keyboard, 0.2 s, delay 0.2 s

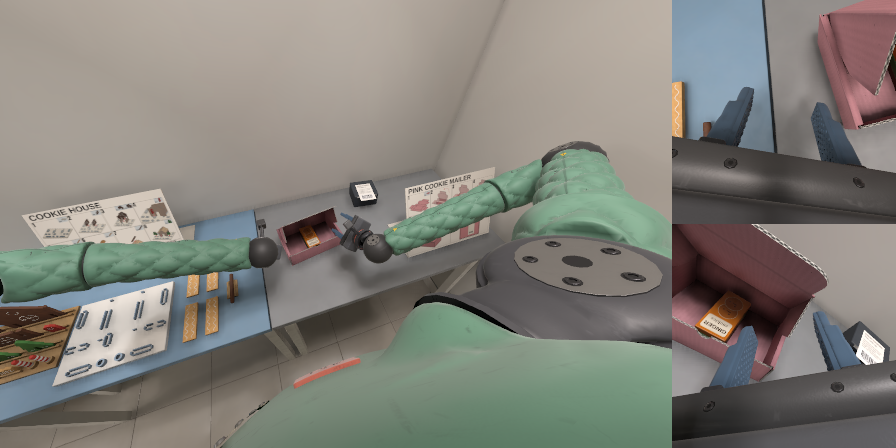R 15 636 526, -53 36 77, 48 -62 63, 56. L -260 694 453, -27 78 57, 95 30 4, 58. Base. Head -29 50. Camera 828, 0 77 64, 100 0 0

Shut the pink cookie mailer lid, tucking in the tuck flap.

R> a16 r15 s5 i6 q9 l9 z9 L> a14 f6 w31 k8 e10 l2 z16
